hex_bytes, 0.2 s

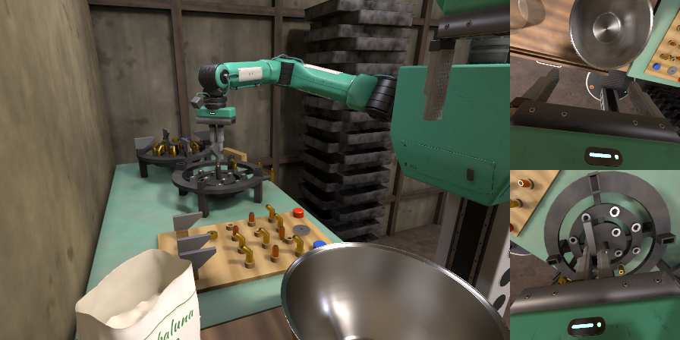R -118 223 885, 0 100 0, -96 0 27, 9. L 227 42 282, 0 100 0, -40 0 92, 110. Base. Camera 420, 0 32 95, 100 0 0

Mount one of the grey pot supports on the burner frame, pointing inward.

5AC85579B8028147EFFFF800800800800800800000800800800
